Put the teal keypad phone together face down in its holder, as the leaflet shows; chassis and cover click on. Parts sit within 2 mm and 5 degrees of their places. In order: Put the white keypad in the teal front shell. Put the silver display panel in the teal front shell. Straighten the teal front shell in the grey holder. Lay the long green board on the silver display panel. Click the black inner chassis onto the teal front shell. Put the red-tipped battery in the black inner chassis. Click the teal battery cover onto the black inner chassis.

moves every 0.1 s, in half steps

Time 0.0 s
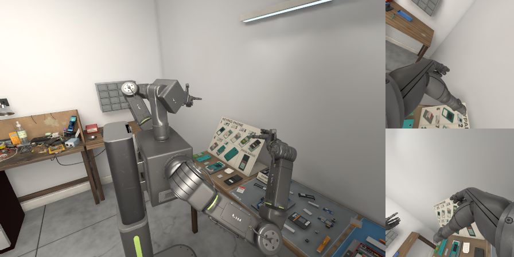C520 R574588448439508579579498561080t513490603i518589604m503590605r489590602l476588586e552640357 L504566554581522555559469426080t513510603i518411604m503410605r489410602l476412586e410542507

R498498498 L498498498
R498496498 L498494498
R498486498e500488500 L498486498e502488500
R498474498e500474500 L498474498e502474502
R498458498e498458500 L498458498e502458502
R498444498e500446502 L498444498e502446500
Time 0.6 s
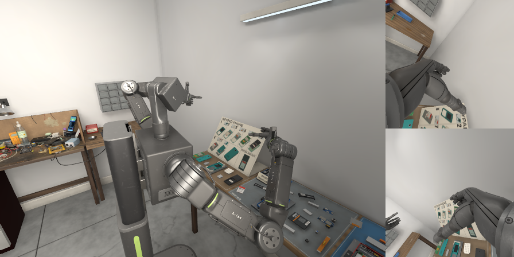C520 R574584448439508579579498561080t513490603i518589604m503590605r489590602l476588586e552637357 L504563554581522555559469426080t513510603i518411604m503410605r489410602l476412586e410539507

R498432498e504438502 L498432498e500440498
R498430498e506436502 L498428498e500438498
R498434498e504438502 L498432498e500440498
R498438498e502440502 L498438498e502442500
R498440498e502442502 L498440498e502442500
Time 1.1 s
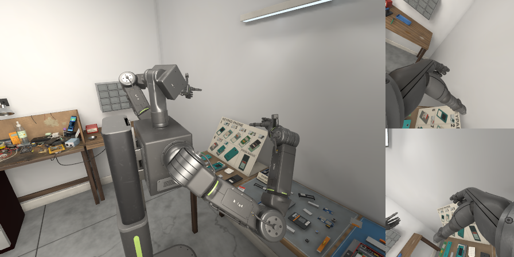C520 R574572448439509579579498561080t513490603i518589604m503590605r489590602l476588586e553625358 L504550554581522555559469426080t513510603i518411604m503410605r489410602l476412586e410528507

R498442498e500444500 L498442498e502442502
R498442498e500442500 L498442498e502442502
R498442498e500442500 L498442498e502442502
R498440498e500442500 L498440498e502442500
R498444498e500444500 L498444498e502442502
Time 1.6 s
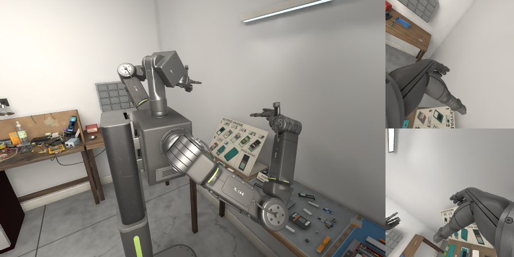C520 R574561448439508579579498561080t513490603i518589604m503590605r489590602l476588586e553614358 L504539554581522555559469426080t513510603i518411604m503410605r489410602l476412586e410516507

R498442498e500444502 L498442498e502442500
R498442498e500444502 L498442498e502442500
R498442498e500444502 L498442498e502442500
R498444498e500444500 L498444498e502444502
R498446498e498444500 L498444498e502444502
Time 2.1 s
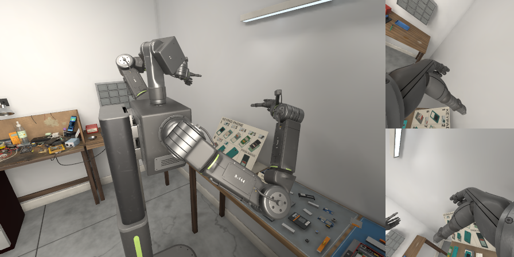C520 R574550448439508579579498561080t513490603i518589604m503590605r489590602l476588586e553603358 L504528554581522555559469426080t513510603i518411604m503410605r489410602l476412586e410505506

R498450498e496448498 L498450498e502444504
R498460498e494456498 L498460498e502450506
hold
hold
L498494498
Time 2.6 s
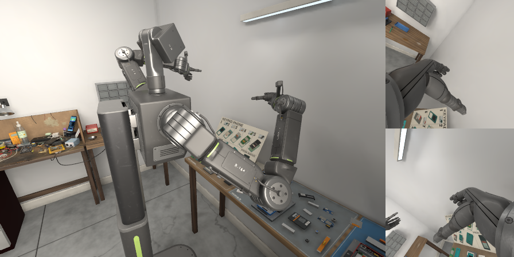C520 R574543448439509579579498561080t513490603i518589604m503590605r489590602l476588586e552596357 L504522554581522555559469426080t513510603i518411604m503410605r489410602l476412586e410497507

hold
hold
R498496498 B500501500
B500506501
B500514503
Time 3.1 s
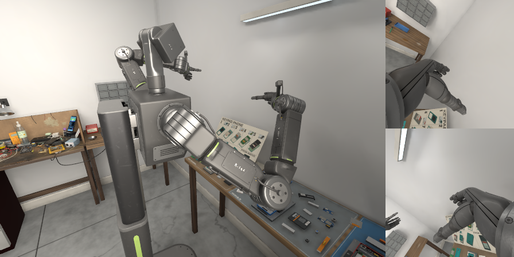C520 R573543449439508579579498561080t513490603i518589604m503590605r489590602l476588586e552595358 L504521555580522555559470426080t513510603i518411604m503410605r489410602l476412586e410497508

B501523505
B501532507
B501539508
B500546509
B501551510
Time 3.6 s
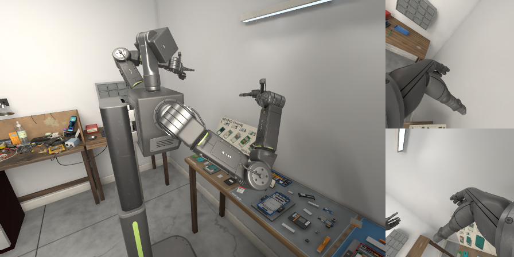C520 R564543471437508577577498564080t513490603i518589604m503590605r489590602l476588586e546595377 L491521575579522558562469427080t513510603i518411604m503410605r489410602l476412586e400497523

B501556512
B501560513
B500563513
B501565513
B501565513
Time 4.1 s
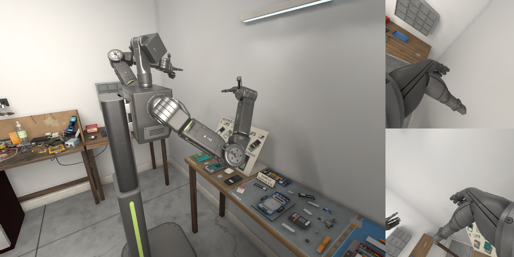C520 R547543507433508574574498567080t513490603i518589604m503590605r489590602l476588586e534595410 L470521607576522561565469430080t513510603i518411604m503410605r489410602l476412586e382497550

B501564513
B500562513
B501560513
B501556512
B501550510
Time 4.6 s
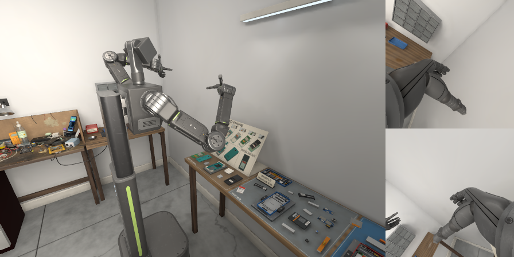C520 R529543541430509571571498571080t513490603i518589604m503590605r489590602l476588586e521595444 L447522637573522565568469433080t513510603i518411604m503410605r489410602l476412586e362497576

B500544509
B501537508
B501530506
B500522504
B500513503
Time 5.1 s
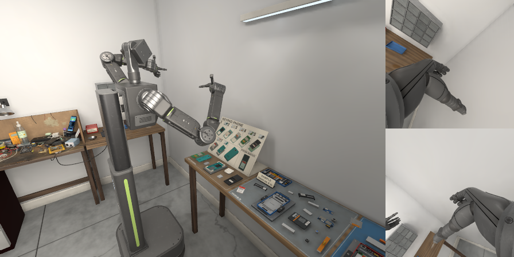C520 R520543557428509569569498572080t513490603i518589604m503590605r489590602l476588586e512595463 L435522652572522566570469435080t513510603i518411604m503410605r489410602l476412586e350497590

hold
hold
hold
hold
hold
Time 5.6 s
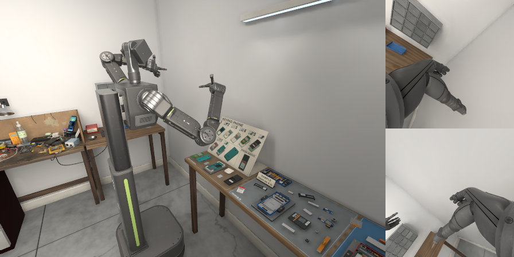C520 R520543557428508569569498572080t513490603i518589604m503590605r489590602l476588586e512595464 L436521651571522566570469435080t513510603i518411604m503410605r489410602l476412586e349497591

hold
hold
hold
hold
hold
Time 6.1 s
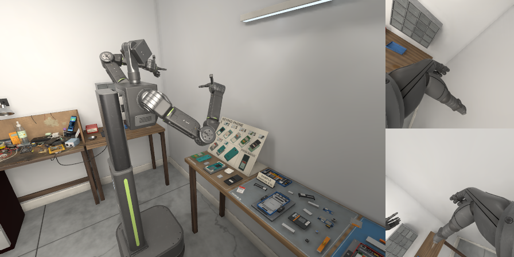C520 R520543557428508569569498572080t513490603i518589604m503590605r489590602l476588586e512595464 L435521652571522566570469435080t513510603i518411604m503410605r489410602l476412586e349497591

Ri499500500m500493500r500498500
Ri497500500m500474495r500479500l501492504
Ri496500500m501455478r501453487l503466504
Ri496500500m502455461r502449465l506447487
Rm501472463r502465454l505454465
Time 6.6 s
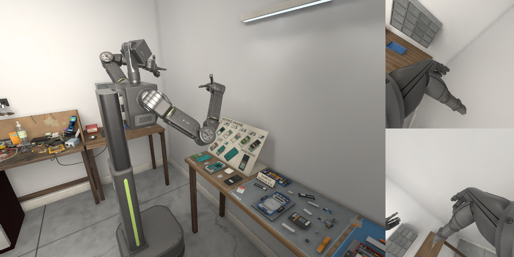C520 R520543557428508569569498572062t513490603i514588604m504541578r491539581l481545585e512595464 L435521652571522566570469435080t513510603i518411604m503410605r489410602l476412586e349497591

Rr501488467l503476462
Rr501498485l500496475
Rm500500497r500500496l500500492
hold
R498498498502500504500r500500498l501501498
R496496500503500512500r500500499l501500499
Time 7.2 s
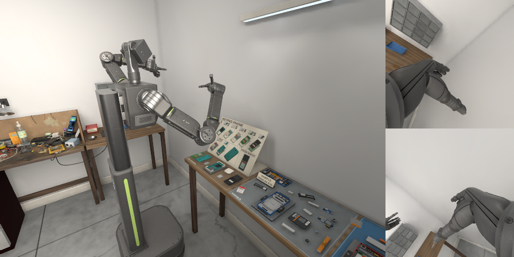C520 R520543557428508569569498572060t513489603i513588604m505537562r492534556l482532552e512595464 L435521652571522566570469435080t513510603i518411604m503410605r489410602l476412586e349497591

R494494502506500527500e492512501
R494492504509500545500l500500499
R494490504513498563500e480524499
R498488502516496581500e472532498
R502488500521494600500e464538495
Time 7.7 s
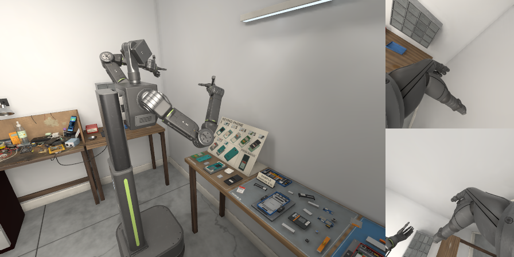C520 R519540558429482568567514573060t513489603i513588604m505537562r492534556l482532550e509599464 L435521652571522566570469435080t513510603i518411604m503410605r489410602l476412586e349497591

R508490495523490618500e456546497
R519496491526486634500e448550494
R529504484531480649500e440554494
R542516477536474663500e432556491
R552534468543468674500e424558490
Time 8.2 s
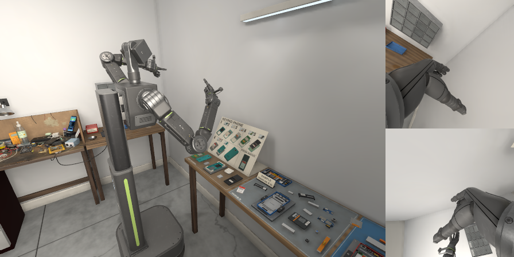C520 R524538557470421553530545584060t513489603i513588604m505537562r492534556l482532550e499609463 L435521652571522566570469435080t513510603i518411604m503410605r489410602l476412586e349497591

R561554460551462682500e417556488
R567580455560458689500e409554485
R568604449570454694500e403550483
R562628442584456695500e397548480
R551648438596460694500e393542478
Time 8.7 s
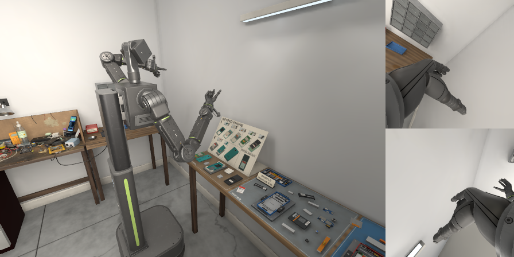C520 R540553547568430523467499594060t513489603i513588604m505537562r492534556l482532550e482619460 L435521652571522566570469435080t513510603i518411604m503410605r489410602l476412586e349497591

R537664431607468688500e389536476
R523674426617476681500e389528476
R510682421626490670500e392522474
R496682415629504658500e396514474
R482676410630520644500e402508475
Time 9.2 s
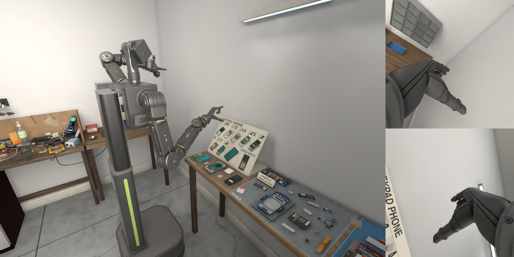C520 R546590533595525519512414550060t513489603i513588604m505537562r492534556l482532550e461624455 L435521652571522566570469435080t513510603i518411604m503410605r489410602l476412586e349497591

R473666404627534630500e408502473
R465656399622548615500e414496476
R459644397611558600500e422492476
R455630398600566586500e429490481
R451614402589568571500e437490481
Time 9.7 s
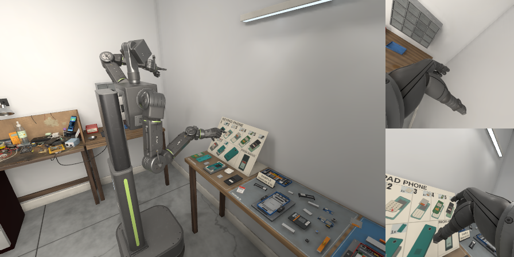C520 R539621515566566537576442469060t513489603i513588604m505537562r492534556l482532550e444624450 L435521652571522566570469435080t513510603i518411604m503410605r489410602l476412586e349497591

R451600408576568558500e445490484
R452584416563566547500e451490486
R455570427551560538500e461490489
R462556437540550529500e469490492
R469542452529540520500e476494494
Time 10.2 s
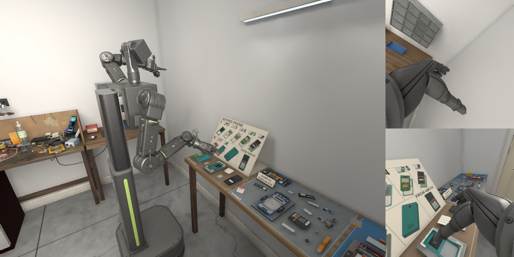C520 R529638500561568541563490423060t513489603i513588604m505537562r492534556l482532550e435622447 L435521652571522566570469435080t513510603i518411604m503410605r489410602l476412586e349497591

R478528466519528513500e484496497
R487514479
hold
hold
R500500498
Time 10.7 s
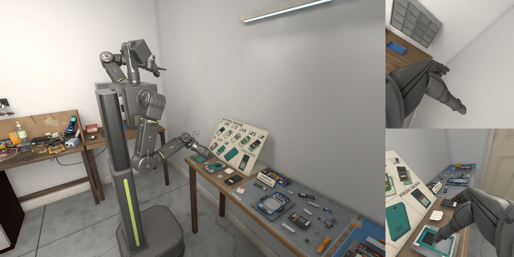C520 R526641496562568539554500416060t513489603i513588604m505537562r492534556l482532550e433621446 L435521652571522566570469435080t513510603i518411604m503410605r489410602l476412586e349497591

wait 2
R510506497t500504501i500496501
R525516494500496500500t500509501i500490501
R547530491500490500500t500512501i500488501e544502479
R565544489500486500500t500513500i500491499e565500465
R579554486500482500500t500512500i500492499
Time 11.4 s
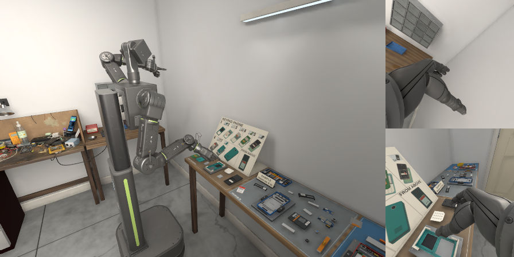C520 R532645495560568541557500418042t513501605i513575606m505537562r492534556l482532550e438621444 L435521652572522566570469435080t513510603i518411604m503410605r489410602l476412586e349497591

R586558482500482500500t500507500i500496500
R577556484502484500500t501523498i501478498m500500498r500500498l500501498
R565550487t500503500i500496500m501500500r500500499l500501500
R545540491500494500500t501520497i502481497m500500499r500500499l500500499
R527530494t499491500i499509500m500500501r500500501l500500501
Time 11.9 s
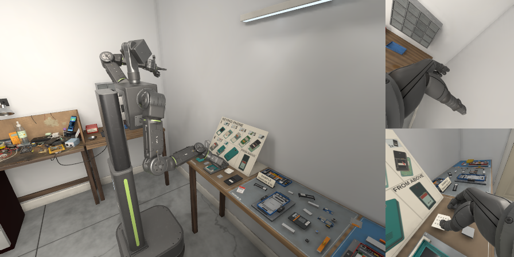C520 R546656493556568547564500423019t513517604i513561605m505537561r492534554l482533549e449621441 L435521652572522566570469435080t513510603i518411604m503410605r489410602l476412586e349497591

R512518495
Rt499488501m500500501
R502504498
hold
hold
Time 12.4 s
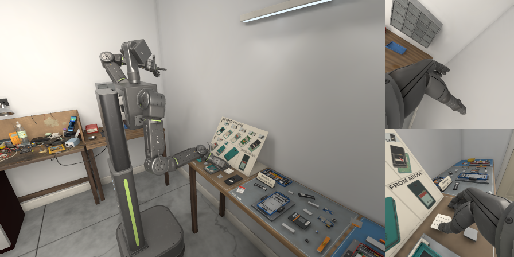C520 R548658492556568547565500424030t512510604i512568605m505537562r492534555l482533550e451622441 L435521652571522566570469435080t513510603i518411604m503410605r489410602l476412586e349497591

hold
R504506502498500504500
R510514507495502508500
R515524511491502513500e533506518
R519530513487504519500e540506527
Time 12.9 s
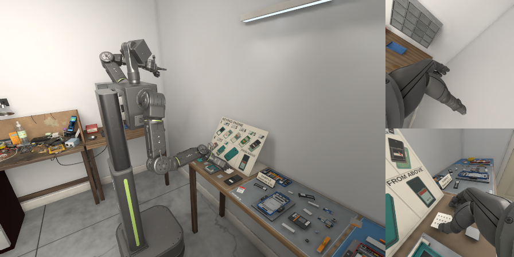C520 R549661493553572545564500423030t512510604i512568605m505537562r492534555l482533550e453622443 L435521652571522566570469435080t513510603i518411604m503410605r489410602l476412586e349497591

R521536516487504519500e542506531
R519540513489502515500
R515538511493502510500
R509530509496500506500
R504520504
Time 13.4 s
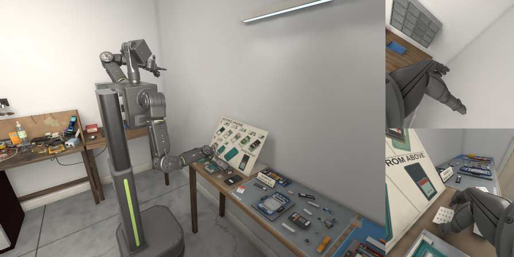C520 R552668496548579539563501422030t512510604i512568605m505537562r492534555l482533550e459623448 L435521652571522566570469435080t513510603i518411604m503410605r489410602l476412586e349497591

hold
hold
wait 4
R500498496
hold
hold
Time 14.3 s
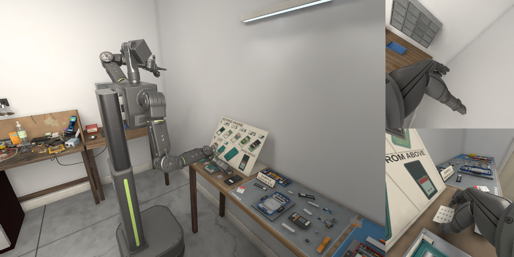C520 R552669496547579539563501422030t512510604i512568605m505537562r492534555l482533550e460623449 L435521652571522566570469435080t513510603i518411604m503410605r489410602l476412586e349497591

hold
hold
Rt500506500i500495500
hold
Ri500495500
Rt500504500i500495500
